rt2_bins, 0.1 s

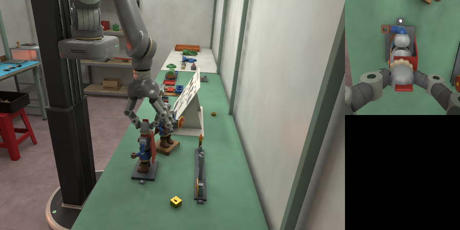R 433 -373 1015, 4 0 -100, 100 5 4, 26, tips 0 -27 174, 30 103 173, 0 22 177, -30 97 176. Camera 639 -1185 1425, -12 91 -41, 99 14 3

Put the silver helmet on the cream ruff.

0 128 128 126 128 128 128 237 128 128 128 128 128 128 128 128 128 128 128 128
